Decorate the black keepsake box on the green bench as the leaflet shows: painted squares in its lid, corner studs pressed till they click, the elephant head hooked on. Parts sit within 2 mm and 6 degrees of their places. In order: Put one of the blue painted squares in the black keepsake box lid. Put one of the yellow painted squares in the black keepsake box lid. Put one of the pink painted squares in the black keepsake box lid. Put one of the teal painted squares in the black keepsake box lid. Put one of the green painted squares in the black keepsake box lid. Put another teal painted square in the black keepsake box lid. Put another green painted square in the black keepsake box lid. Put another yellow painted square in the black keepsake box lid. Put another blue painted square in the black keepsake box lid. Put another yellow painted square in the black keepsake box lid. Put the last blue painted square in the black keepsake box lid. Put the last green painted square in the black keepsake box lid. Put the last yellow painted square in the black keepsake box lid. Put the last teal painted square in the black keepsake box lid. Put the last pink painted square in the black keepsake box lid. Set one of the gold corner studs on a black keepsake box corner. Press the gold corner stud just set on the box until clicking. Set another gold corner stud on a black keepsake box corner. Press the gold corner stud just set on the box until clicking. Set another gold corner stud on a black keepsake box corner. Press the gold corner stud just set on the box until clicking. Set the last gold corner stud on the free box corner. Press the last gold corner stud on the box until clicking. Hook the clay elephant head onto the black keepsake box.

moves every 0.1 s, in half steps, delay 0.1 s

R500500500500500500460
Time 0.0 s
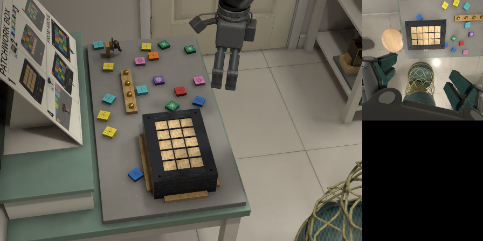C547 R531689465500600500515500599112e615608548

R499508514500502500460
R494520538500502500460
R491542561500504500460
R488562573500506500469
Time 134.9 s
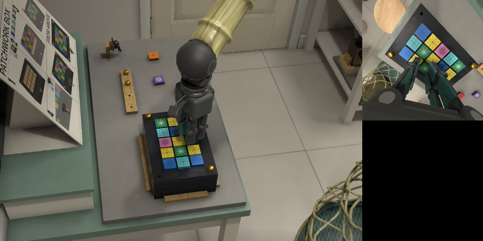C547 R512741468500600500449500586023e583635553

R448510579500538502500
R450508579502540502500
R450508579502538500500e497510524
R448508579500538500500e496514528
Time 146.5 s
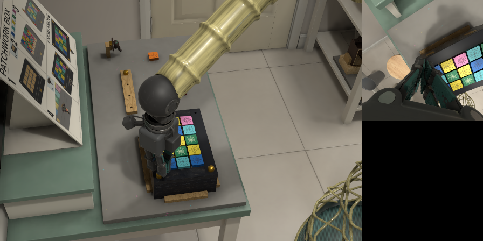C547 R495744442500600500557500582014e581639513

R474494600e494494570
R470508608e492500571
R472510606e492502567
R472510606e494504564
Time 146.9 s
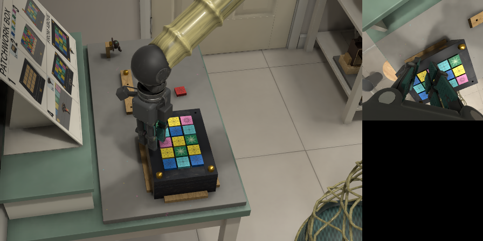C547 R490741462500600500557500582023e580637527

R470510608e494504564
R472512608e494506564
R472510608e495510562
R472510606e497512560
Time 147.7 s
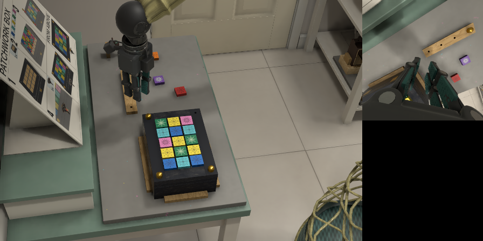C547 R478745508500600500557500582023e578641554

R472512606e497522554
R472514606e497524552
R472516604e495526548
R475532592e490534543
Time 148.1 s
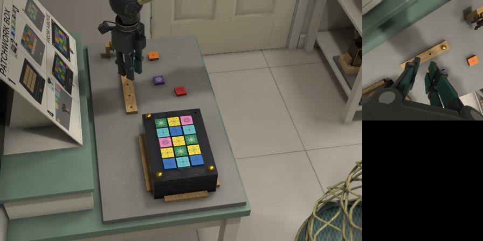C547 R471748531500600500557500582023e577646567

R480548575e488538535
R487554547
R495548520
R500528504
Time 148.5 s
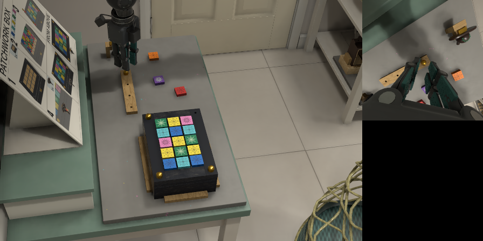C547 R467757547500600500557500582023e575654574

hold
hold
hold
hold
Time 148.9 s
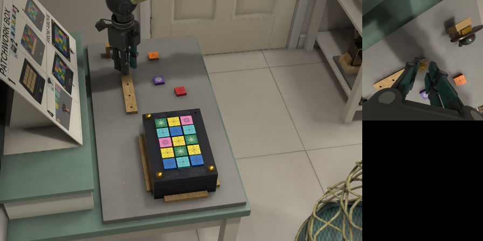C547 R467761548500600500557500582023e574655574

hold
R500498498
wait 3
R502512500
R502524500
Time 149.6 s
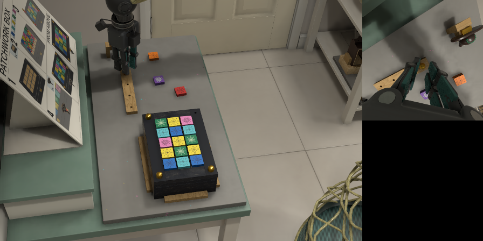C547 R467761548500600500557500582023e574655574

R500524500
R500514500
R500508498
hold
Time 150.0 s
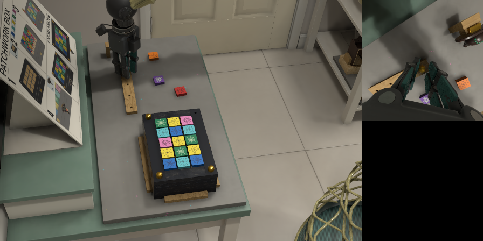C547 R467765548500600500557500582023e573657574

R500504500
R500500500500500500477
hold
hold
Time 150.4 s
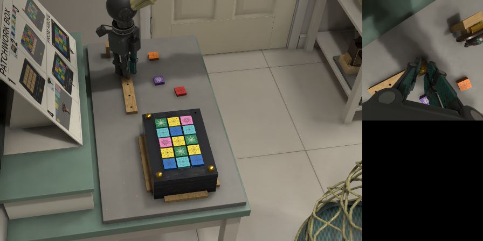C547 R467765547500600500557500582011e573657574

hold
hold
R502500500
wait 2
R500488500
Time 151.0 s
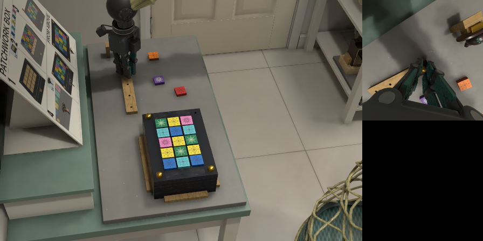C547 R467766547500600500557500582011e573657574

R504476496
R521464479e516472499
R540460458e526456495
R555462441e531446488
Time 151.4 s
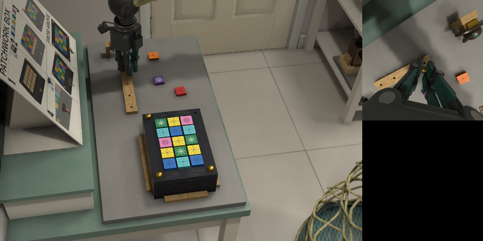C547 R470760545500600500557500582011e575654574

R564468430e533442482
R570472428e533444478
R570474426e533448476
R570476426e533452474
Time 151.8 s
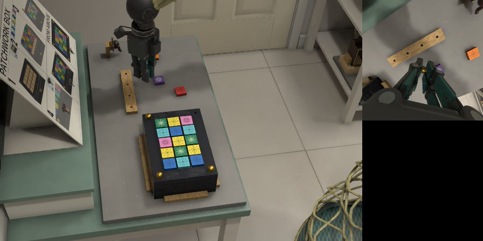C547 R485753528499600500557500582011e584639569

R568476426e532454472
R568474426e532456470
R570474426e532458468
R570474426e534458468
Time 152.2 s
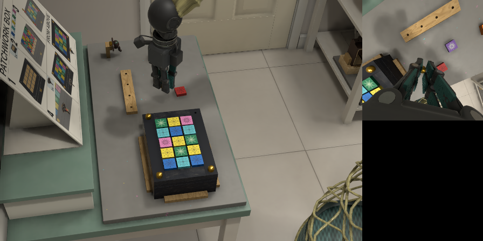C547 R498749514499600500557500582011e589631564

R568476428e532462468
R564480430e530466466
R561486437e524472469
R547498451e515482475
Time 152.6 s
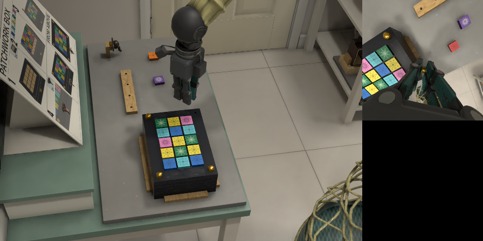C547 R514744498499600501557500582011e598621554

R532510466e505492482
R513510483
R504504496
hold
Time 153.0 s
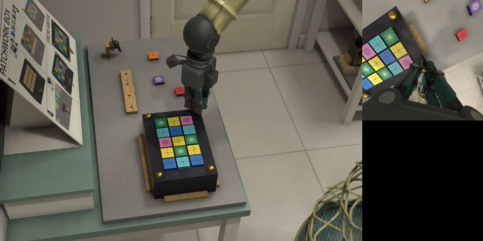C547 R518745493500600500557500582011e599620552

hold
R500504498
R500510498
R500512500
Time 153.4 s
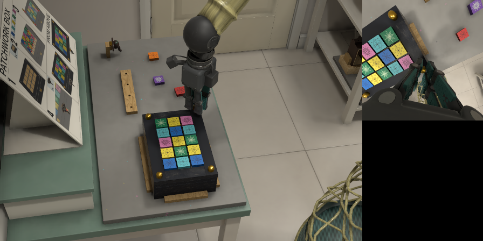C547 R518746493500600500557500582011e598620551

R500512500
R500512500
R500512500
hold
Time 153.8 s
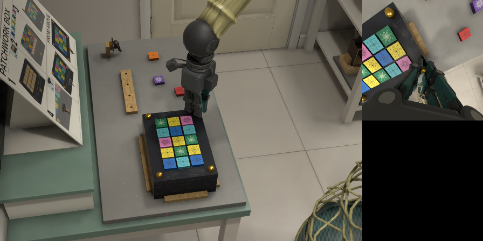C547 R518749493500600500557500582011e597621551

hold
hold
R500500500500500500510
R500500500500500500507
